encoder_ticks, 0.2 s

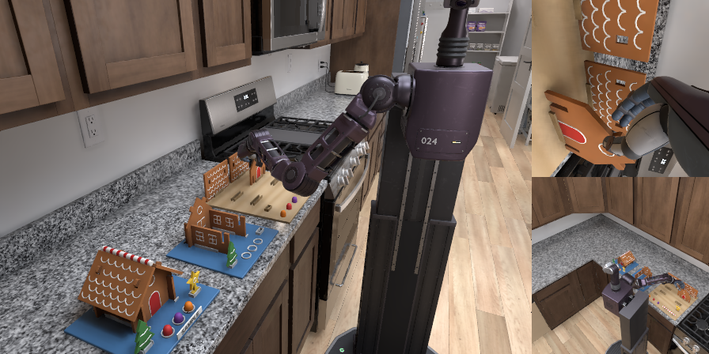R joints 14 34 131 92 -37 -51 -66, -214 -599 1029, -75 14 -64, -10 -99 -10, 21, tips 12 23 105, 17 56 105, 4 56 105, -11 56 102, -23 59 92. Torso joints 844. Base. Camera 1054 -219 1544, -88 -23 -41, -24 97 -1
2208,2436,3544,3100,1632,1463,1302,21,12,23,105,17,56,105,4,56,105,-11,56,102,-23,59,92,844,0,0,2048

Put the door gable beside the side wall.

2172,2427,3578,3057,1656,1495,1309,13,12,28,105,17,51,105,4,51,105,-11,51,102,-23,54,92,844,0,0,2048
